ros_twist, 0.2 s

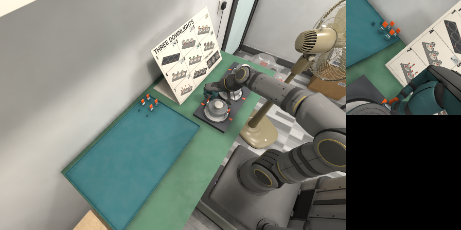R 394 -146 86, 2 1 -100, 100 4 2, 0, tips 13 33 104, 14 46 105, 6 38 52. Base. Camera 238 287 688, 34 -38 -86, -80 -60 -5

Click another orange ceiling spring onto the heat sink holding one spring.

twist: {linear: {x: 0.003, y: -0.001, z: -0.018}, angular: {x: 0.00, y: 0.00, z: 0.00}}
gripper: {position: 0.000}
thumb: {thumb_x: 0.000, thumb_y: 0.000, thumb_z: 0.000}
index: {index_x: 0.000, index_y: 0.000, index_z: 0.000}
middle: {middle_x: 0.000, middle_y: 0.000, middle_z: 0.000}
cmd_vel: {linear: {x: 0.000, y: 0.000}, angular: {z: 0.00}}
